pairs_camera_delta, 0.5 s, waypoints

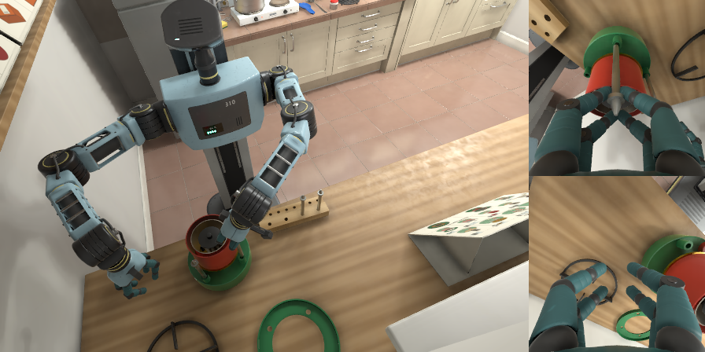R -327 281 742, 10 62 77, 53 -69 49, 26, tips 18 -21 131, 19 21 131, -19 21 131, -19 -21 131. L -100 166 767, -34 47 81, -31 76 -57, 7, tips 19 10 131, 19 -13 131, -19 -4 131, -19 7 131. Base. Camera 1650, -9 -62 -78

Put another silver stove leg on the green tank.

R: position x=-1 y=+0 z=+1 rotation rx=-0.3 ry=-0.3 rz=-0.2 grip=+1 thumb thumb_x=+0 thumb_y=-1 thumb_z=+0 index index_x=+0 index_y=+1 index_z=+0 middle middle_x=+0 middle_y=-1 middle_z=+0 ring ring_x=+0 ring_y=+1 ring_z=+0 | L: position x=-1 y=+10 z=+10 grip=-7 thumb thumb_x=+0 thumb_y=-8 thumb_z=-3 index index_x=+0 index_y=+12 index_z=-5 middle middle_x=+0 middle_y=+10 middle_z=-5 ring ring_x=+0 ring_y=-11 ring_z=-5 | base forward=+0 left=+0 turn_left=+0.0
